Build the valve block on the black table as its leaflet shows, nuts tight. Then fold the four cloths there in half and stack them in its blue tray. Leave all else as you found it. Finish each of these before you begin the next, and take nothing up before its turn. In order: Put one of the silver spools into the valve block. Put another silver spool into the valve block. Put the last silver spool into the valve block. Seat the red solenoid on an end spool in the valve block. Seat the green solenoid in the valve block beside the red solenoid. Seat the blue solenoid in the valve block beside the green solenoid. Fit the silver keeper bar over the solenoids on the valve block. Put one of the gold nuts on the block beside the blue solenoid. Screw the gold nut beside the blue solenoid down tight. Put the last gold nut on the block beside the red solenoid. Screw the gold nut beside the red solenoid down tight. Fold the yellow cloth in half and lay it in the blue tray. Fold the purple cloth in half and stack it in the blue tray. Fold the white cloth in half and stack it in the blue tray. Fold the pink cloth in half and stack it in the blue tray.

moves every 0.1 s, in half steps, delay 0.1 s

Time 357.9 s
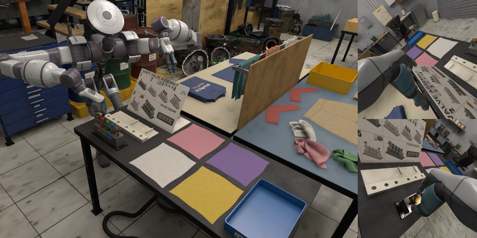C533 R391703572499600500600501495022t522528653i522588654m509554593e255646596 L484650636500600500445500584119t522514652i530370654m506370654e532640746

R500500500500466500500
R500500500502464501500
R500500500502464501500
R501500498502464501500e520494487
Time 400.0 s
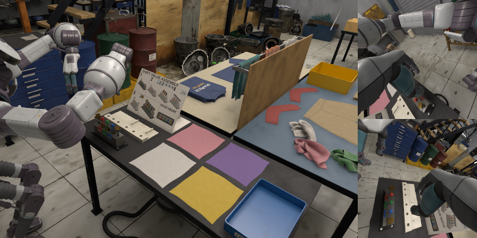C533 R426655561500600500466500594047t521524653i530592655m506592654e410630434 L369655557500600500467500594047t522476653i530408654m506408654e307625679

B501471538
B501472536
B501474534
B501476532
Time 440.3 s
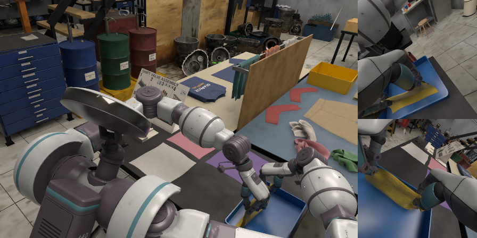C533 R608715453500600500423500564000t522547653i531564655m506560653e609656331 L581707418500600500424500565000t519452654i530440654m503440654e473645509

R527530476 L527532478e530550479
R526528480 L527532476
R524524482 L527534476
R519524482 L530536475e527540476
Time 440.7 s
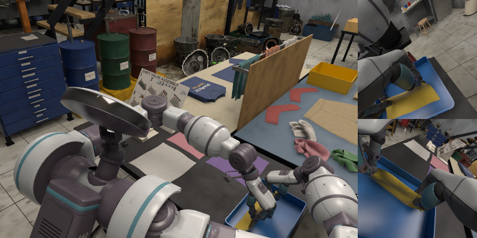C533 R613721448500600500423500564000t522547653i531564655m506560653e608657328 L586714413500600500424500565000t518453654i530440654m503440654e479654505

R517520484 L529534477e528556474
R516518488 L527534476e526552474
R513512491 L524530480e523530475
R510510492 L522528481e520514479
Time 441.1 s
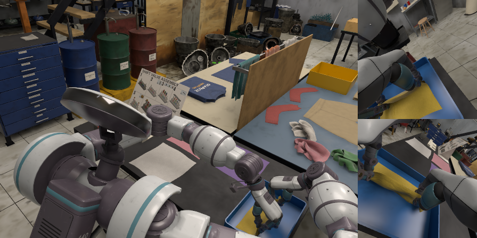C533 R617726445500600500423500564000t522547653i531564655m506560653e607658326 L592721408500600499424500565000t518453654i530440654m503440654e485663499

R508508492 L519526482e520514479
R506508493 L519522484e518514480
R505504495 L516516488e512510485
R503504497 L510510492e509506490
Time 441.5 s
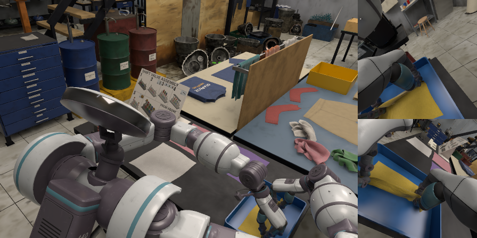C533 R619727443500600500423500564000t522547653i531564655m506560653e607658326 L596726405500600500424500565000t518453654i530440654m503440654e489666495

L505506495e503504497
Le503504497
hold
hold
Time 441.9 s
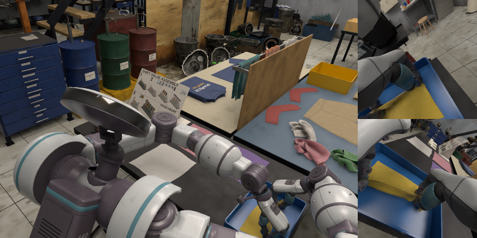C533 R619728443500600499423500564000t522547653i531564655m506560653e607658326 L598727403500600500424500565000t518453653i530440654m503440654e490667494

hold
R502500501
hold
hold
L500500500
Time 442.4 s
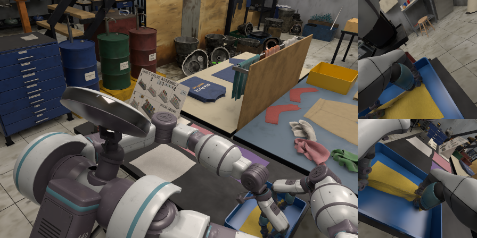C533 R619728443500600499423500564000t522547653i531564655m506560653e607658326 L598727403500600500424501565000t518453653i530440654m503440654e490667494

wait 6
Rt503530487i498478490m500494496 L500500500t507468486i498518491m503508495
R502500499t501512494i499495496m499507499 L500498500t505485494i499502498m502498498
R505498497t500491499i500514500m499521502 L500496500t503506499i499485500m501486500
R505498495t500483500i501519500m500517501 L500494500t503514500i499480500m500480501
R506498493t500479502i500521500m500518502 L498494501t503517501i500480500m502482501
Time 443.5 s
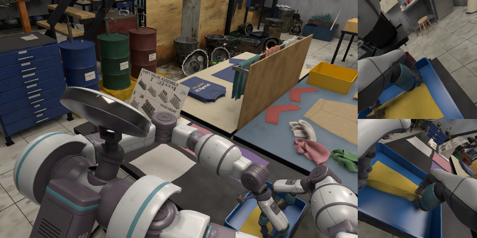C533 R620728443500600499423500564000t521549651i530567655m505568653e607658326 L598727403500600500424501565000t519451652i530435654m505434654e490667494

R506498493t500488501i500511499 L498494501t501511501i500489500m501491500
R505498495t500496500 Lt500503500i500497500
R507498496 L500496500
R508498494i500499500 L500496500
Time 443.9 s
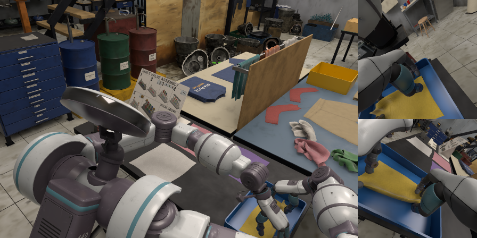C533 R621727441500600499423500564036t521530653i530586654m505586655e607658325 L597726404501600500424501565029t522467653i530417654m506418654e490666494

R508496494 Li500501500
R508496494 L500496500
R508496494
R508496494 L500496500
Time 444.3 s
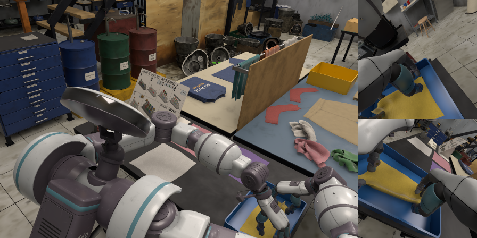C533 R623727440500600500423500564036t521530653i530585654m505586655e607658324 L597725404500600500424501565028t521466653i530418654m506418654e490666494

R508494494 L500494500
R508488494 L500488500
R508480494 L499484502
R508472494 L499476502
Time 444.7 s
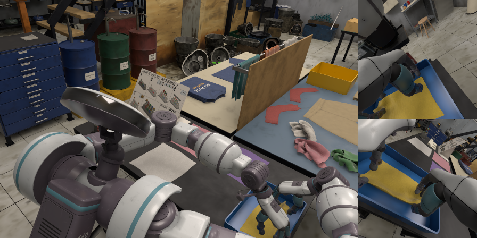C533 R624725439500600499423500564035t521530653i530585654m505586655e607658324 L597724404501600500424501565028t521466653i530418654m506418654e490665494

R508464494 L500468500
R506460493 L500462500
R503458497 L500460500
R498454501 L497456503e499470504
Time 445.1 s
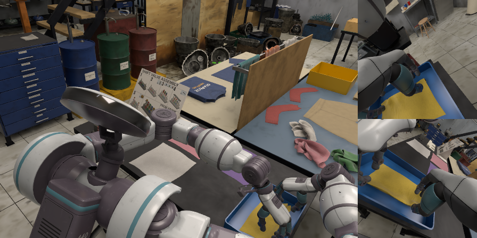C533 R626719438500600500423500564035t521530653i530585654m505586655e606657323 L597718404501600500424501565028t521466653i530418654m506418654e490663494

R492450508 L492454508
R486444513500500500500e503488503 L484446514
R481442516e502484507 L476442518
R478442519 L475440522
